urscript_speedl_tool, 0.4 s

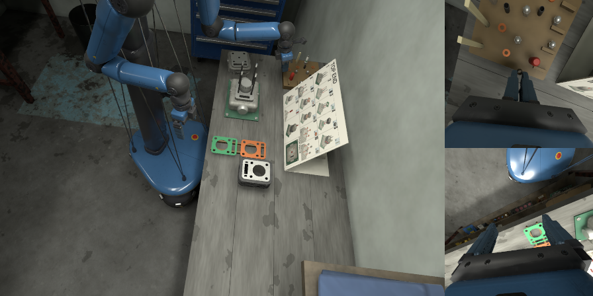R -68 909 636, 9 99 -4, 37 0 93, 94. L 389 970 1058, 25 97 4, 12 1 -99, 10. Base. Camera 1046, 7 86 51, 100 -8 0

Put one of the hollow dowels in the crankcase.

speedl(in_tool([0.000, 0.000, 0.000, 0.00, 0.00, 0.00]), a=5) # right
rq_move(0) # right
speedl(in_tool([-0.162, 0.060, -0.147, -0.06, 0.00, 0.26]), a=5) # left
rq_move(254) # left
set_base([0.000, 0.000, 0.000])
